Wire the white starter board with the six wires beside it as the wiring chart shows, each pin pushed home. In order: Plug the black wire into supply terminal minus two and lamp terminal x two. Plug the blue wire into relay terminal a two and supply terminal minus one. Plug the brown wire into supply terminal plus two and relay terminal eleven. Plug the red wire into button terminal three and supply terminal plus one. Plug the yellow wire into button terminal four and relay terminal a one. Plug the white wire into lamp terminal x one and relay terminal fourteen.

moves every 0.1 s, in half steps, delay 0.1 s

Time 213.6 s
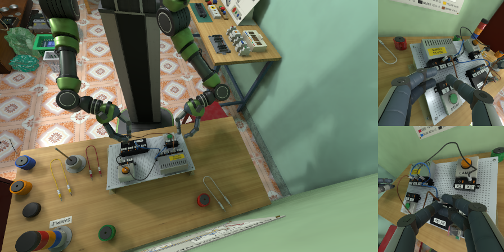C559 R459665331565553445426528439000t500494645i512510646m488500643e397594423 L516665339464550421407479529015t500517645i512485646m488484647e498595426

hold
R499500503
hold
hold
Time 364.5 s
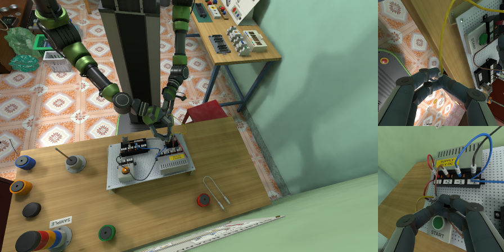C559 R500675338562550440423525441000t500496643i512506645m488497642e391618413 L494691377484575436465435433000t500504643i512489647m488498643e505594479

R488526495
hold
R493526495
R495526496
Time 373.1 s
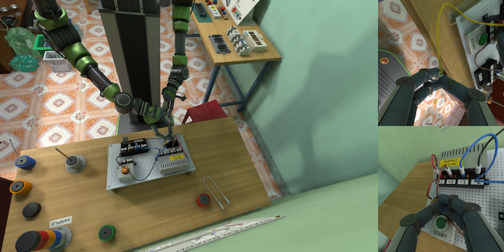C559 R501675339563549440424525440000t500497646i512504647m488504647e391618412 L494691376484575436465435432000t500504643i512489647m488498643e505594479

R490504506t500489500i500509500m500509500
Rt500487500i500512500m500512500
hold
Rm500506500
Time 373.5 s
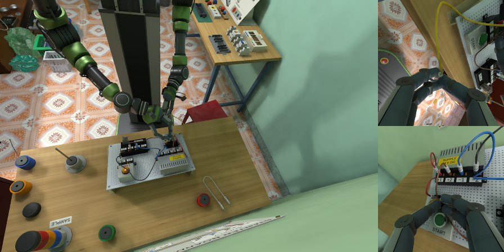C559 R500675340563549440424525440005t500489645i512510646m488510646e390618413 L494691376484575436465435432000t500504643i512489647m488498643e505594479

Rt500505500i500495500m500495500
Rt500505500i500495500m500495500
Rt500505500i500495500
Rt500505500i500495500m500495500
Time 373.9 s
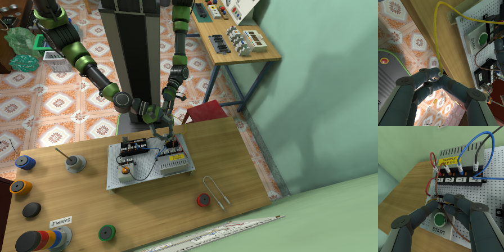C559 R500675340563549440424525440008t500487645i512512647m488512647e390618413 L494691376484575436465435432000t500504643i512489647m488498643e505594479

Rt500505500i500495500m500495500
Rt500505500i500495500m500495500
Rt500505500i500495500m500495500
Rt500505500i500495500m500495500
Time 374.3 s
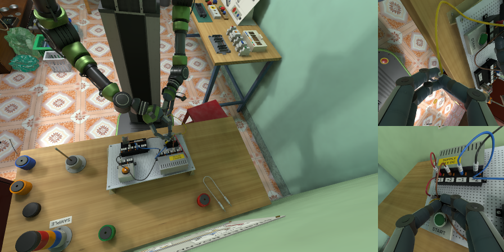C559 R500675340563549440424525440000t500493645i512507647m488507647e390618413 L494691376484575436465435432000t500504643i512489647m488498643e505594479

Rt500505500i500494500m500495500
Rt500504499i500497499m500497499
Rt500511495i500491496m500491496
Rt500518490i500485493m500485493
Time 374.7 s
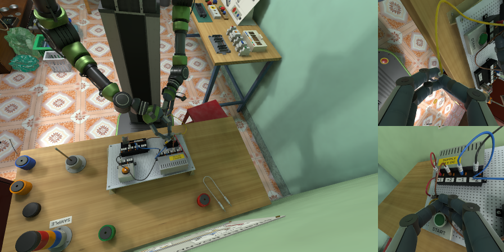C559 R500675340563549440424525440000t500495647i512504648m488504648e390618413 L494691376484575436465435432000t500504643i512489647m488498643e505594479

Rt500521488i500483491m500483491
hold
Rm500485492
Ri500485492
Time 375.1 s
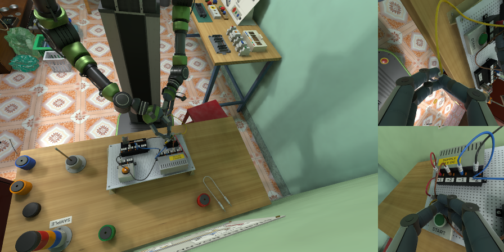C559 R500675340563549440424525440000t500498645i512502647m488502646e390618413 L494691376484575436465435432000t500504643i512489647m488498643e505594479

Rt500513492i500489494m500489494
Rt500500497i500501498m500501498
Rt500488500i500511500m500511500
Rt500485501i500514500m500513500
Ri500512501m500512501
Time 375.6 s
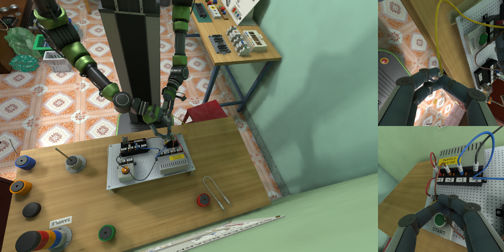C559 R500675340563549440424525440000t500496644i512504646m488504646e390618413 L494691376484575436465435432000t500504643i512489647m488498643e505594479

hold
hold
hold
hold
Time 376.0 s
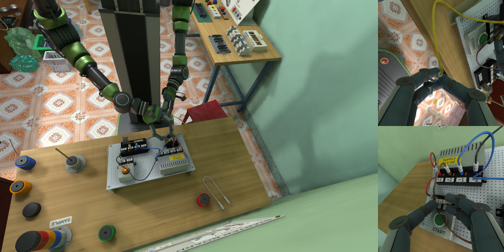C559 R500675340563549440424525440016t500483646i512516647m488516647e390618413 L494691376484575436465435432000t500504643i512489647m488498643e505594479

hold
R494496506
R485490514
R466476529500498500500 L500494496501502497500
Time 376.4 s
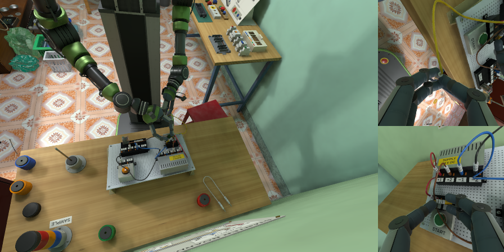C559 R500675340563549440424525440016t500483646i512516647m488516647e390618413 L494691376484575436465435432000t500504643i512489647m488498643e505594479

R446458543497496499500 L503486489503502494500
R435444543493488500500 L507470480505504488500
R430436531486478499500 L512452470508504482500e479486512
R436438514483470498500 L521434465511506475500e471480517
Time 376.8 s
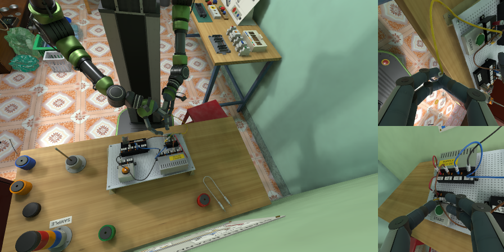C559 R493670346565548441425524438016t500483646i512516647m488516647e382616420 L495689375486576437462437432000t500504643i512489647m488498643e504594479

R445446502481466499500 L533418465515506470500e460476519
R453454495481466499500 L537410464514506469500e466476517
R457458490481468499500 L533408462515510470500
R459460489481468499500 L529410458514514473500
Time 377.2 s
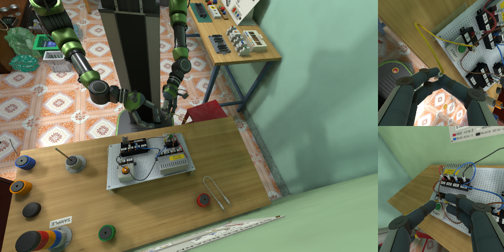C559 R483660348575542449438517423016t500483646i512516647m488516647e382614429 L499677369495582443451448430000t500504643i512489647m488498643e499590482

R459460489482470501500 L520414451517522478500
R457460490482468501500 L514418441521528481500
R458462492484470500500 L510422429528532484500
R463468492487474501500 L509422421534532487500
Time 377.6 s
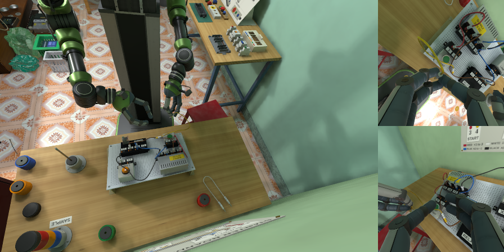C559 R477653347583537459453508412016t500483646i512516647m488516647e389614431 L502663361501587450437461432000t500504643i512489647m488498643e495591480

R471474494489480502500 L510414418535532493500
R481482495491486501500 L513402419537530499500
R488488495 L514390432531530510500
L516380449525532520500
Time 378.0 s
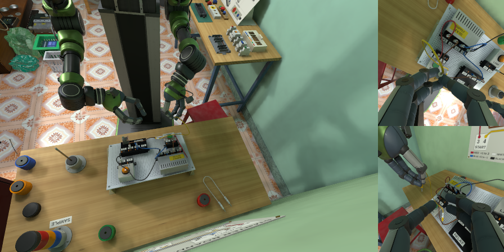C559 R471649346588535467464501407016t500483646i512516647m488516647e393615430 L503649348497594467423477440000t500504643i512489647m488498643e500606461

R497498499 L521380472517530529500
L524388493505528536500
L522396510495522540500
L517404520488516544500
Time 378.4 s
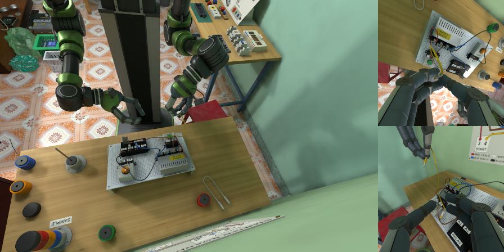C559 R470648345588534468466501406016t500483646i512516647m488516647e394615429 L506630342480596479418472450000t500504643i512489647m488498643e502616435

L505406520487512545500
L496408516485510546500
L484404509487510545500
L477402504488510544500
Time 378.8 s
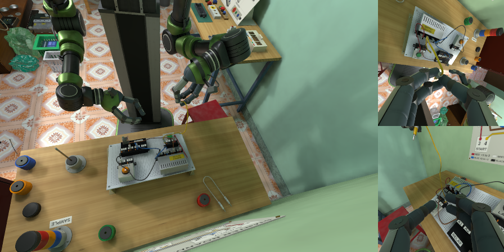C559 R471648346588534468466500406016t500483646i512516647m488516647e394615429 L507614344455586475424449459000t500504643i512489647m488498643e502618426

L474404499493510539500
L474412499495512535500
L478422499497512530500
L481434499498510524500
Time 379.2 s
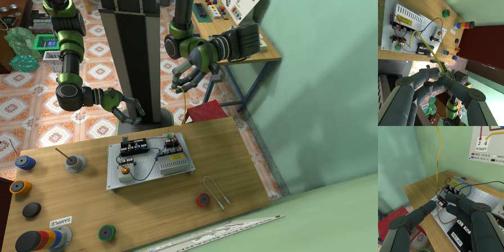C559 R471648346588534468466501406016t500483646i512516647m488516647e394615429 L503598344436572474436431466000t500504643i512489647m488498643e506618420

L486450499499508519500
L488464500500506512500
L494478501500504507500
hold
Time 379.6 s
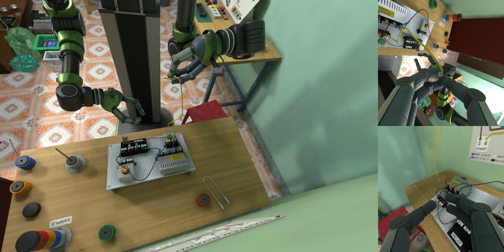C559 R471648346588534468466501406016t500483646i512516647m488516647e394615429 L500588344427564478443424470000t500504643i512489647m488498643e510619416

L499496503499500503500
hold
hold
hold
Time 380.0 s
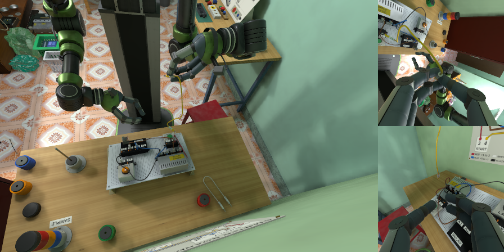C559 R471648346588534468466501406016t500483646i512516647m488516647e394615429 L500587344425563478444423470000t500504643i512489647m488498643e510619415

hold
R499498503
L498498504
hold
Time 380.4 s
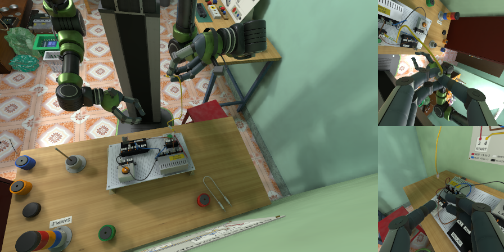C559 R471648346588534468466501406016t500483646i512516647m488516647e394615429 L500587344425563478444423470000t500504643i512489647m488498643e510619415

Li500517492m500506497
hold
hold
hold
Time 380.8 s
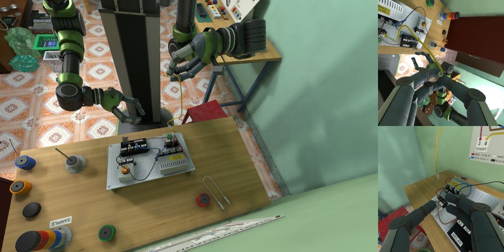C559 R471648346588534468466501406016t500483646i512516647m488516647e394615429 L500587344425563478444423470000t500504643i512489647m488498643e510619416

hold
hold
R505500501504502495500
R514500501511504491500
